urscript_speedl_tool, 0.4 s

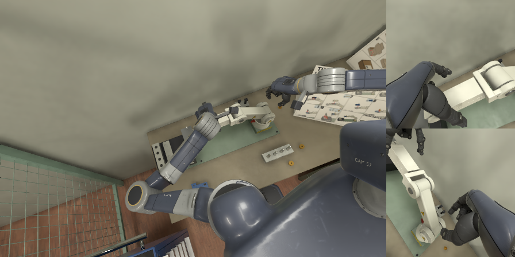R 249 702 414, 0 100 0, -71 0 71, 21, tips 15 22 124, 15 72 126, 7 43 74, -10 40 66, -22 39 60. L -2 752 374, 23 97 9, 34 0 -94, 96, tips 15 11 123, 24 -102 126, 6 -103 125, -10 -40 66, -21 -39 59. Base. Camera 1065, -12 91 40, 99 13 0

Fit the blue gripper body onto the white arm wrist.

speedl(in_tool([0.000, 0.000, 0.000, 0.00, 0.00, 0.00]), a=5) # right
rq_move(199) # right
set_thumb([0.000, 0.000, 0.000]) # right
set_index([0.000, 0.000, 0.000]) # right
set_middle([0.000, 0.000, 0.000]) # right
set_ring([0.000, 0.000, 0.000]) # right
set_little([0.000, 0.000, 0.000]) # right
speedl(in_tool([-0.018, 0.028, -0.018, -0.10, -0.04, 0.37]), a=5) # left
rq_move(57) # left
set_thumb([0.002, -0.030, 0.005]) # left
set_index([-0.001, 0.010, 0.005]) # left
set_middle([0.000, 0.013, 0.002]) # left
set_ring([0.000, 0.000, -0.004]) # left
set_little([0.000, -0.001, -0.003]) # left
set_base([0.000, 0.000, 0.000])
